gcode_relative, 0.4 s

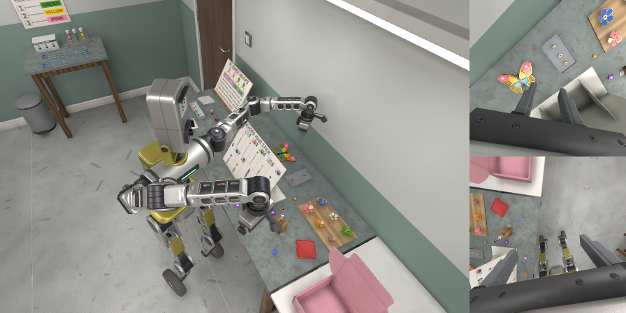R 489 -32 466, 0 0 -100, 0 -100 0, 110. L 259 653 256, 2 -10 -100, 29 -95 10, 39. Base. Camera 751 -415 1296, -46 50 -73, 73 68 0

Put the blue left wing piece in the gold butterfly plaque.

T2 G91 G1 X90.1 Y-44.2 Z46.5
